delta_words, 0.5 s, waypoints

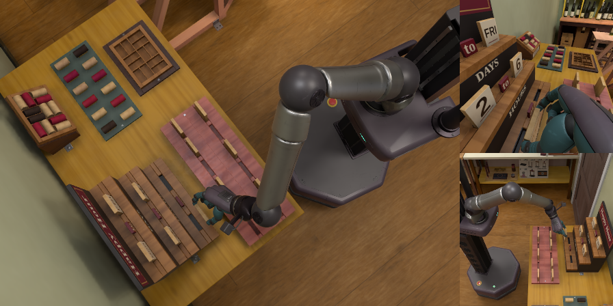R -81 1328 91, -45 82 -34, -61 0 79, 35, tips 15 12 124, 14 80 125, 6 45 63, -10 42 56, -22 42 51. Base. Camera 1465, 0 98 20, 100 0 0

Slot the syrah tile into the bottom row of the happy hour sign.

R left 26 down 26 near 21 tipaway 0 close 15t501519497i502482497m500500500r499501499l500500500
